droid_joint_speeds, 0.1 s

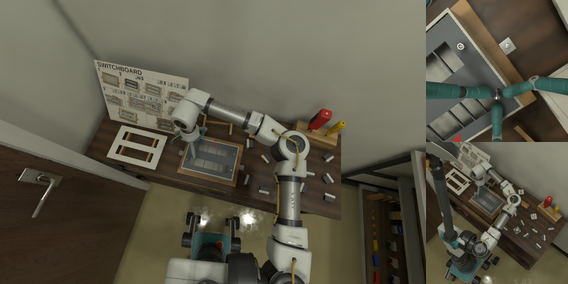R joints 112 8 -89 80 -84 93 -122, 563 124 34, 0 0 -100, 97 25 0, 18, tips 0 -15 168, 14 8 168, -13 8 168. Torso joints 157. Base. Camera 273 2 861, 36 3 -93, 9 -100 0

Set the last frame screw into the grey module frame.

[0.00, 0.00, 0.00, 0.00, 0.00, 0.00, -0.02, 0.94, 0.000, 0.013, 0.002, -0.009, -0.010, 0.003, 0.025, -0.015, 0.000, 0.000, 0.000, 0.000, 0.00]
